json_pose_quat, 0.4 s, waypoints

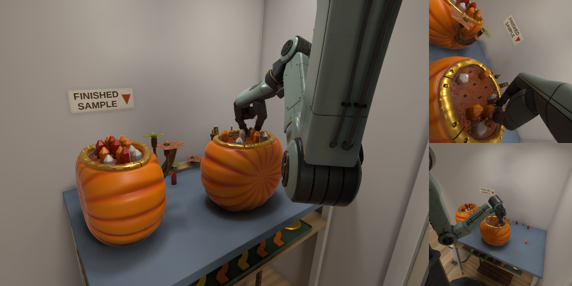R 400 -288 218, 11 -30 -95, 97 26 3, 4, tips 19 40 149, 21 71 150, 8 54 76, -13 51 68. Base. Camera -12 336 414, 64 -70 -31, -74 -68 2
{"arm": {"position": [0.400, -0.288, 0.218], "rotation": [0.139, 0.603, 0.781, -0.088], "gripper": 0.004, "thumb": [0.019, 0.040, 0.149], "index": [0.021, 0.071, 0.150], "middle": [0.008, 0.054, 0.076], "ring": [-0.013, 0.051, 0.068]}, "base": [0.000, 0.000, 0.000]}

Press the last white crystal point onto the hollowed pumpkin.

{"arm": {"position": [0.401, -0.289, 0.206], "rotation": [0.141, 0.603, 0.780, -0.089], "gripper": 0.000, "thumb": [0.022, 0.058, 0.143], "index": [0.024, 0.054, 0.144]}}
